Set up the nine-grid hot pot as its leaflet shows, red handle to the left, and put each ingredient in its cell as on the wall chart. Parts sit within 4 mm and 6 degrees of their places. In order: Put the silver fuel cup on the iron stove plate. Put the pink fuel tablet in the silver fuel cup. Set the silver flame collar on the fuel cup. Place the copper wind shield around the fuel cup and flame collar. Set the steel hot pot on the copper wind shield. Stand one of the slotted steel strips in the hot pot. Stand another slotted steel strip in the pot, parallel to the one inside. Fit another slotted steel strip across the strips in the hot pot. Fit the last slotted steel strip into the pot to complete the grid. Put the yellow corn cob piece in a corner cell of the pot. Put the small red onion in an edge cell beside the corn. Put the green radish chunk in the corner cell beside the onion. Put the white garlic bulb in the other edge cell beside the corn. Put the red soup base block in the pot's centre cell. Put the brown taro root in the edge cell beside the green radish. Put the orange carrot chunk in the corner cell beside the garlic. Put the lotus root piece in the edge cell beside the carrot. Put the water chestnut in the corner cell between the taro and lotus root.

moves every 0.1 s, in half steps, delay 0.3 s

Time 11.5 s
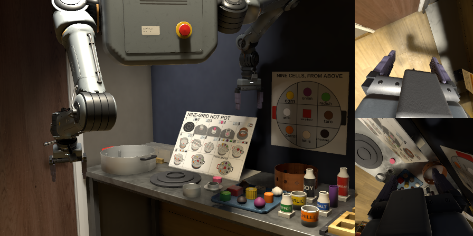C509 R579560684500600500596500527094e606445628 L402606592490594533596500527094e445534499

B509512477
B504506488
B503503494
B507503489
B515506478
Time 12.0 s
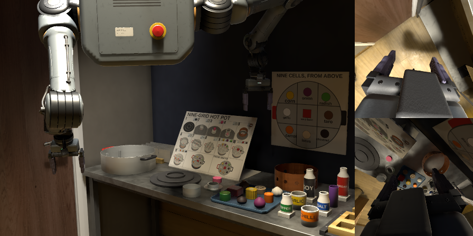C509 R587560672500600500600500509094e603445614 L395606614497594534600500509094e424534512

B524510466
B531513456
B537514447
B543516439
B547517432
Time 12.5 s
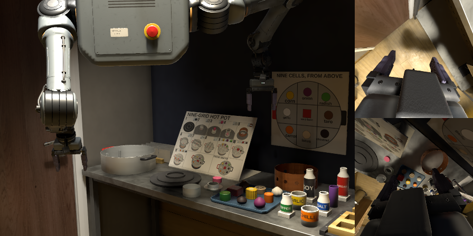C509 R591560670500600500600500502094e603445611 L396607625499594534600500502094e418534521

B550518427
B553519424
B554519423
B554519424
B553519425
